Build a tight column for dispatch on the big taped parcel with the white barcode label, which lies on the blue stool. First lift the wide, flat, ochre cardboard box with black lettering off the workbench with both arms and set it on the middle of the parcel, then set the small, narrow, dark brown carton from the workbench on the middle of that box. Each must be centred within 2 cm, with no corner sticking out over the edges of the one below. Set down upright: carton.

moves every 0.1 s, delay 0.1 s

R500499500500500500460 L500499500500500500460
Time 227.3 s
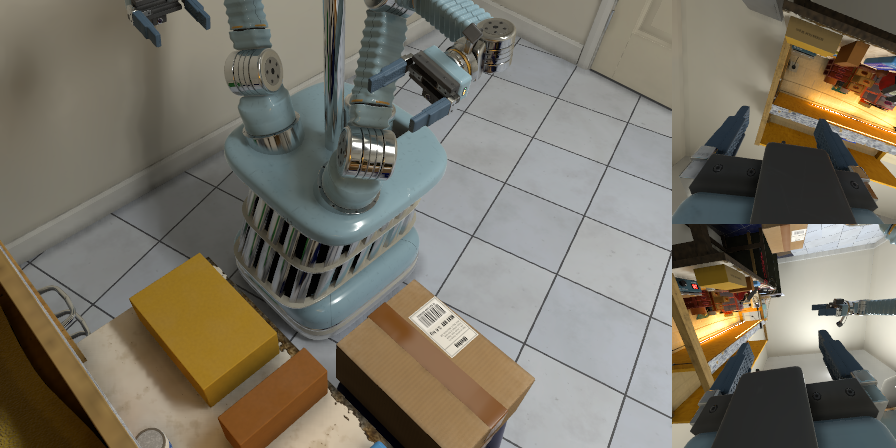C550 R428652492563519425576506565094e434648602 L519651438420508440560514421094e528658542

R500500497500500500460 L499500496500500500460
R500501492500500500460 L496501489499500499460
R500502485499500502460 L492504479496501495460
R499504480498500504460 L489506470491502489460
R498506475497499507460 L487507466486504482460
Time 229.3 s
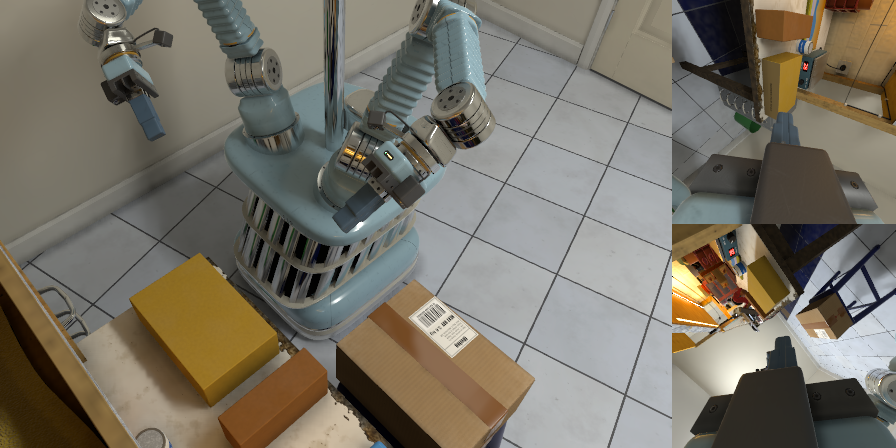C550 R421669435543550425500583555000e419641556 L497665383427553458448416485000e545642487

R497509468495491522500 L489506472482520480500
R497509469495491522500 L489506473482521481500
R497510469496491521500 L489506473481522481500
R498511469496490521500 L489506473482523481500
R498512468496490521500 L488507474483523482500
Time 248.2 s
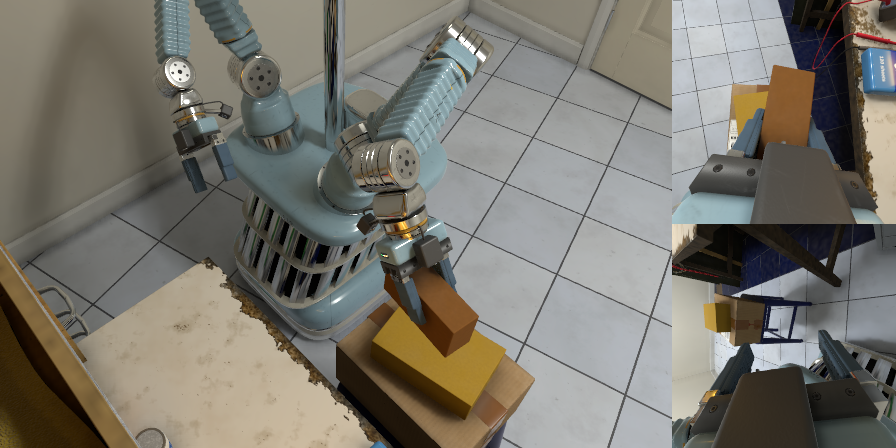C550 R436721460534568435427563527094e415643569 L538691367538579451421499438054e549646468

L520529512500481500500e495499495
L516537510500485500500
L510543507500491500500
L505542505
L502536503
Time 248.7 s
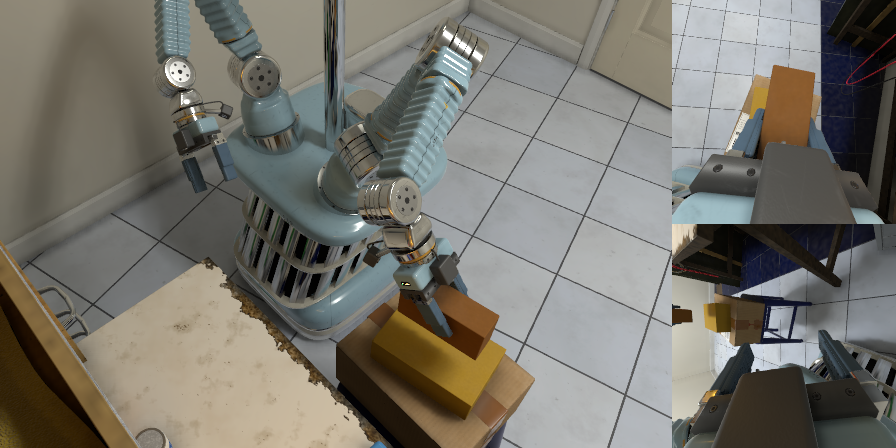C550 R436721460534568435427563527094e415643569 L546710371549579462439500420054e546645465

L500527502
L499519501
L500510501
hold
hold
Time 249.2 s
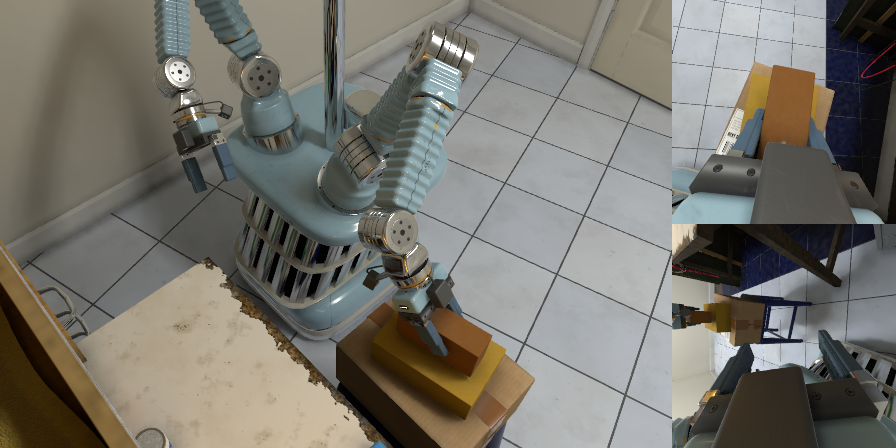C550 R436721460534568435427563527094e415643569 L547722371549579462439500421054e542645463

hold
hold
L499497501
hold
L499497500
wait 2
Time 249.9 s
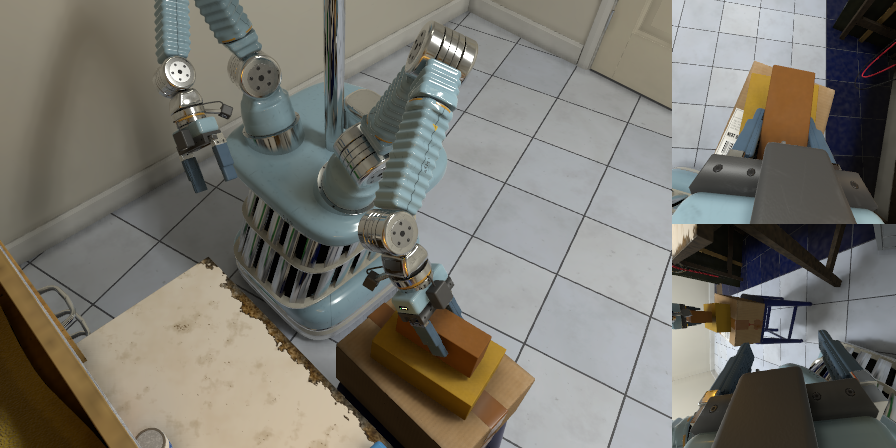C550 R436721460534568435427563527094e415643569 L546722371549579462439500421054e542645463

hold
L500498502500499500500
L501500503
L502501504
L501502503
L500503502
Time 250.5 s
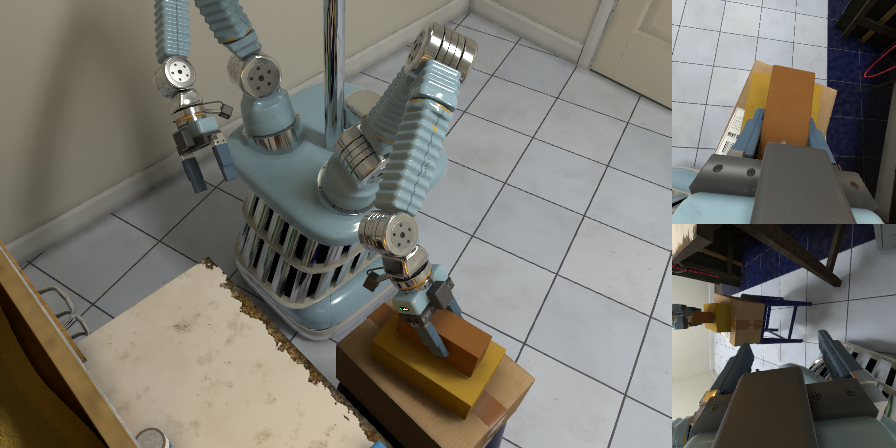C550 R436721460534568435427563527094e415643569 L547724371549579463440500420054e542645463

L500504501
L500497501
hold
hold
hold
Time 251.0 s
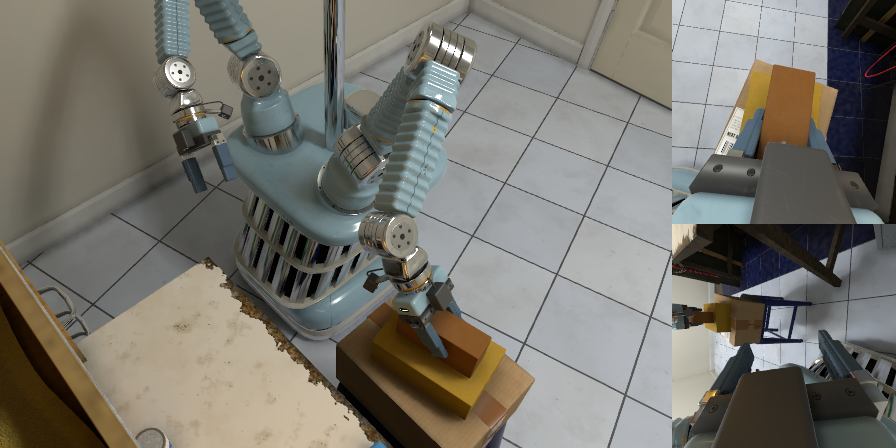C550 R436721460534568435427563527094e415643569 L547724371549579463440500420054e542645462

hold
hold
L500498501500500500540
hold
hold
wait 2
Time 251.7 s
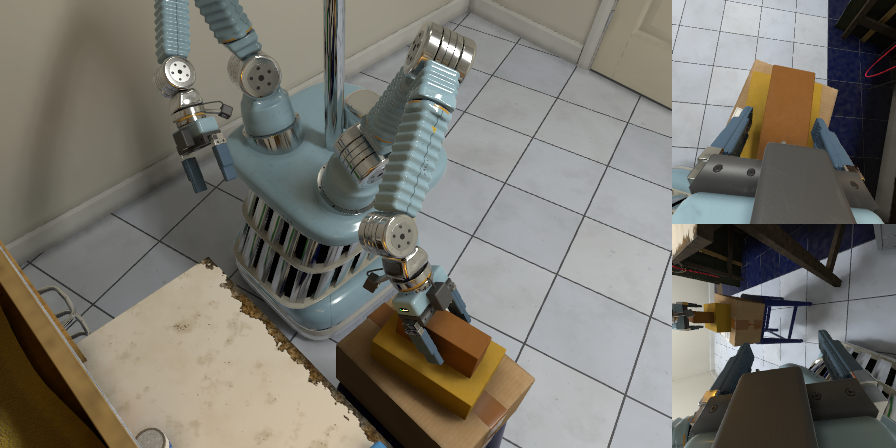C550 R436721460534568435427563527094e415643569 L547724371549579463440500420094e541645462

hold
L500498502
L497494504
L494488506
L488480509
L484473513
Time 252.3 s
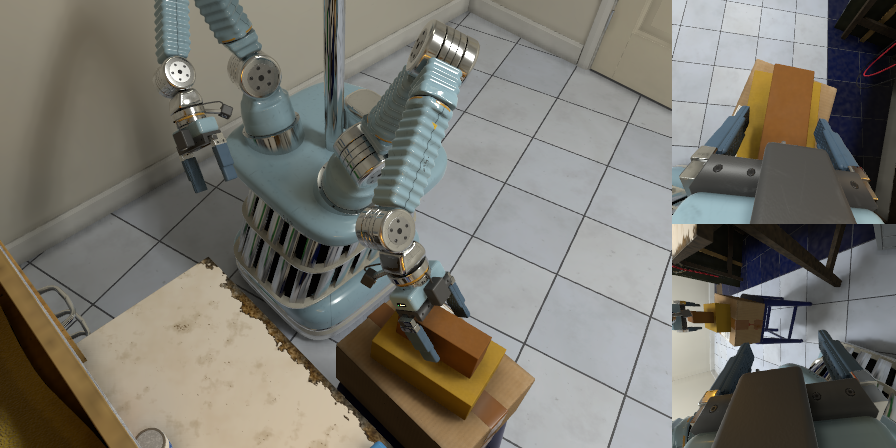C550 R436721460534568435427563527094e415643569 L544720374549579463440500420094e544645464

L480467519
L477465525
L476467531
L476471535
L479475535500499500500
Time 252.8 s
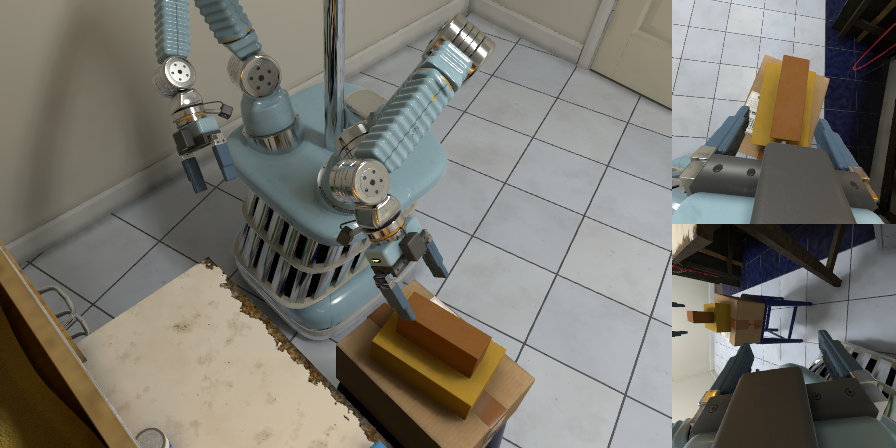C550 R436721460534568435427563527094e415643569 L533704387549579463440500420094e552647472

L482479532
L487485524
L491489516
L495493509
hold
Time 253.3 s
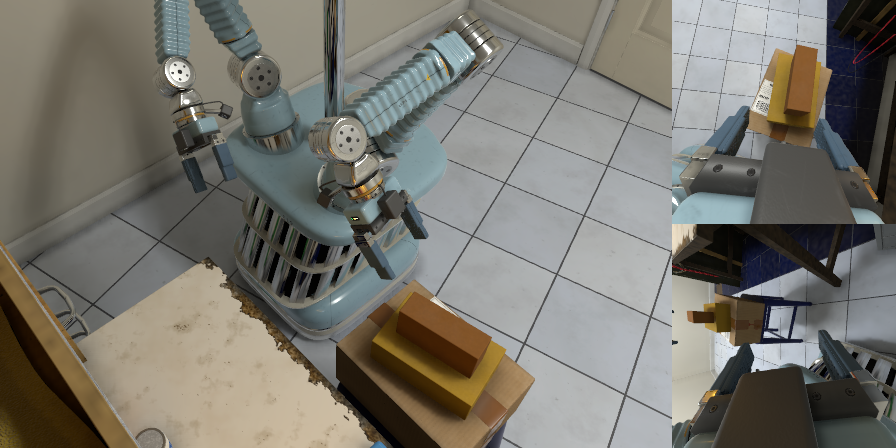C550 R436721460534568435427563527094e415643569 L527697397549579463440500420094e555648475

hold
L500499501
hold
hold
hold
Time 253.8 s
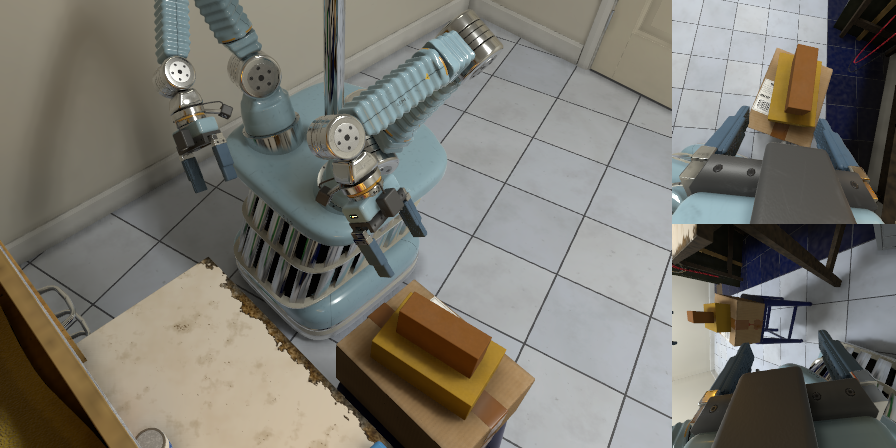C550 R436721460534568435427563527094e415643569 L527697398549579463440500420094e555648475

L501499501
hold
hold
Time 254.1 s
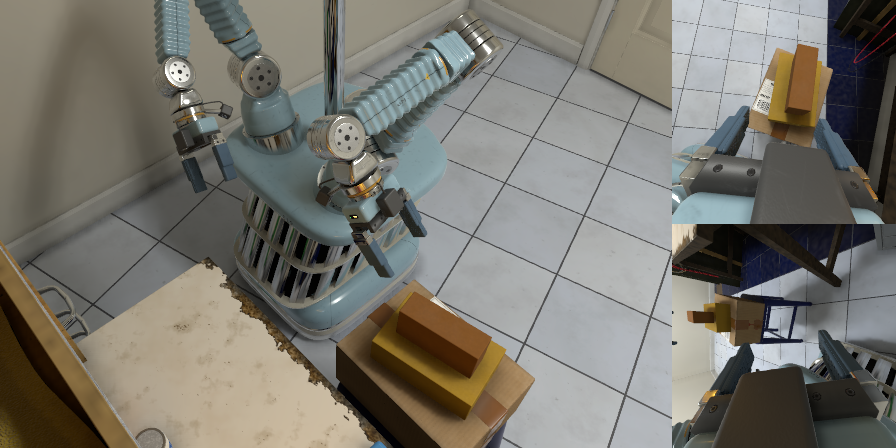C550 R436721460534568435427563527094e415643569 L527698398549579463440500420094e555648475

hold
hold
hold
hold
hold
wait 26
done
